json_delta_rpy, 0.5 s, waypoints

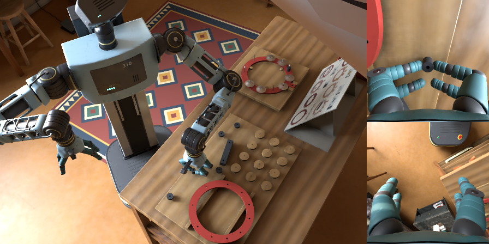R 356 -241 215, 0 0 -100, 0 100 0, 112, tips 19 -66 131, 19 66 131, -19 66 131, -19 -66 131. L 459 150 8, 1 0 -100, -82 -57 0, 13, tips 19 14 109, 19 -15 108, -19 -13 107, -19 13 107. Base. Camera 1077 -71 1248, -56 17 -81, 39 92 -7

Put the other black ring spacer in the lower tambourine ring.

{"right": {"position": {"x": 0.1, "y": -0.2, "z": -0.1}, "rotation": {"roll": -0.1, "pitch": 0.0, "yaw": 0.0}, "thumb": {"thumb_x": 0.0, "thumb_y": 0.1, "thumb_z": 0.0}, "ring": {"ring_x": 0.0, "ring_y": 0.1, "ring_z": 0.0}}, "left": {"position": {"x": -27.5, "y": 61.6, "z": 75.6}, "rotation": {"roll": 0.0, "pitch": -0.2, "yaw": 7.2}, "grip": 0.00, "thumb": {"thumb_x": 0.0, "thumb_y": -3.0, "thumb_z": -1.0}, "index": {"index_x": 0.0, "index_y": 4.2, "index_z": -1.0}, "middle": {"middle_x": 0.0, "middle_y": 2.4, "middle_z": -0.2}, "ring": {"ring_x": 0.0, "ring_y": -1.8, "ring_z": -0.4}}}
